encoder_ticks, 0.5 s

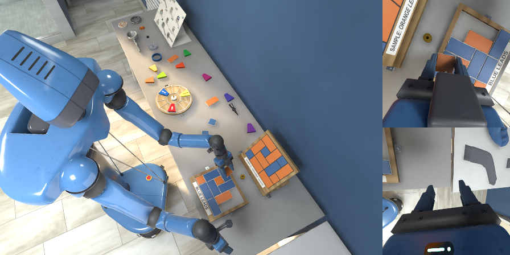R joints 17 34 105 0 -109 120, 635 -388 1008, 47 -15 -87, 57 -70 43, 59. L joints -15 33 83 16 -90 -29, 672 -3 906, 35 -38 -86, -73 -68 0, 46. Torso joints 607. Base. Camera 514 -481 2178, -4 51 -86, 100 5 -2
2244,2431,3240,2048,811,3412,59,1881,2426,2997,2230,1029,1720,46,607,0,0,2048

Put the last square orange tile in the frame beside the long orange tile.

2244,2430,3240,2048,810,3412,59,1821,2591,2659,2280,1164,1571,35,607,0,0,2048
